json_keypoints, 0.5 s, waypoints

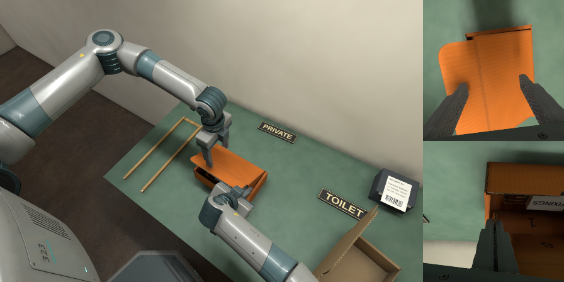R 596 -111 115, 68 12 -72, -9 99 8, 2. L 594 31 205, 0 0 -100, 99 17 0, 85. Base. Camera 302 -337 946, 35 47 -81, 72 -69 -9
{"right": {"points": [514.5, -125.1, 201.6, 596.9, -121.5, 113.8, 594.9, -99.9, 115.4]}, "left": {"points": [593.7, 30.2, 325.1, 645.6, 39.4, 205.2, 542.4, 21.9, 204.9]}, "base": [0.0, 0.0, 0.000]}

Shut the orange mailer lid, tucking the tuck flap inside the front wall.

{"right": {"points": [486.6, -131.8, 229.5, 570.1, -133.4, 141.8, 567.0, -100.8, 144.4]}, "base": [0.3, -0.4, 0.000]}
